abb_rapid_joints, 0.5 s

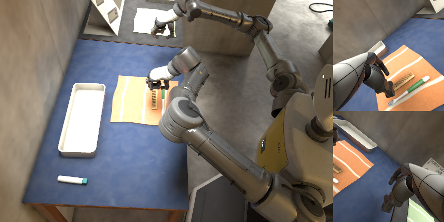R joints 35 82 -18 99 86 -69 4, 637 -519 163, 0 1 -100, 95 32 0, 20, tips 16 25 122, 17 77 123, 7 47 80, -11 44 71. L joints 107 4 -90 85 72 -84 117, 581 -250 105, -4 -1 -100, -98 -18 5, 9, tips 17 -33 123, 18 -69 124, 7 -48 77, -11 -44 71. Torso joints 603. Base. Camera 441 502 980, 7 -59 -80, -96 -25 10
T_ROB_R: MoveAbsJ [35.1,81.8,-17.7,99.5,86.0,-68.8,4.3], vmax, fine, tool0;
T_ROB_R: g_MoveTo 20.4;
T_ROB_R: Set_thumb [15.6,25.3,121.9];
T_ROB_R: Set_index [17.2,76.8,123.3];
T_ROB_R: Set_middle [6.6,47.0,79.9];
T_ROB_R: Set_ring [-10.6,43.8,71.2];
T_ROB_L: MoveAbsJ [107.0,4.0,-90.0,85.2,71.6,-84.0,116.5], vmax, fine, tool0;
T_ROB_L: g_MoveTo 9.2;
T_ROB_L: Set_thumb [16.7,-32.7,122.5];
T_ROB_L: Set_index [18.0,-68.6,123.6];
T_ROB_L: Set_middle [7.0,-47.7,77.4];
T_ROB_L: Set_ring [-11.1,-43.7,70.5];
Set_torso [603.1];
Set_base [0.0,0.0,0.0];

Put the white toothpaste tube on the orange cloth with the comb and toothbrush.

T_ROB_R: MoveAbsJ [34.9,81.8,-17.7,99.5,86.1,-68.7,4.3], vmax, fine, tool0;
T_ROB_R: g_MoveTo 20.3;
T_ROB_R: Set_thumb [15.4,25.0,121.9];
T_ROB_R: Set_index [17.3,77.5,123.7];
T_ROB_R: Set_middle [6.6,46.9,79.9];
T_ROB_R: Set_ring [-10.7,43.9,70.4];
T_ROB_L: MoveAbsJ [101.6,23.6,-93.7,100.3,60.9,-69.9,96.9], vmax, fine, tool0;
T_ROB_L: g_MoveTo 9.1;
T_ROB_L: Set_thumb [16.5,-32.7,122.5];
T_ROB_L: Set_index [18.0,-68.4,123.5];
T_ROB_L: Set_middle [7.0,-47.6,79.1];
T_ROB_L: Set_ring [-11.0,-43.8,71.5];
Set_base [-0.1,0.1,0.0];
